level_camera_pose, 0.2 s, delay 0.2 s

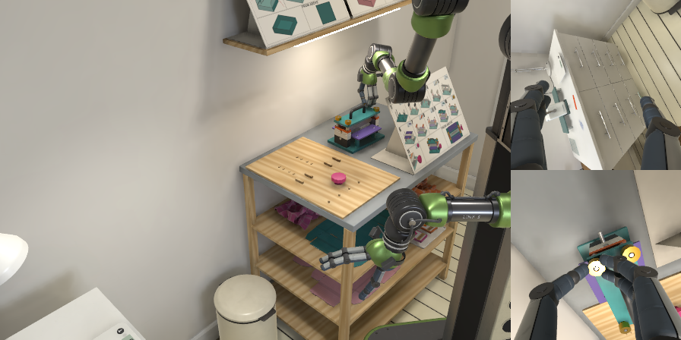R 416 861 1887, 1 100 -5, 37 -5 -93, 14, tips 0 -17 144, 12 14 146, -12 15 145. L 170 857 870, -76 65 -1, 65 76 1, 126, tips 0 75 145, 12 -74 147, -12 -74 147. Base. Camera 996, -3 52 85, 100 6 0
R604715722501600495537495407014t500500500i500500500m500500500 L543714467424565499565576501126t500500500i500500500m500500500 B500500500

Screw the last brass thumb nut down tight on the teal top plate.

R604715722500600496523496403000t500514494i500490496m500491497 L543714467424564499564576501126
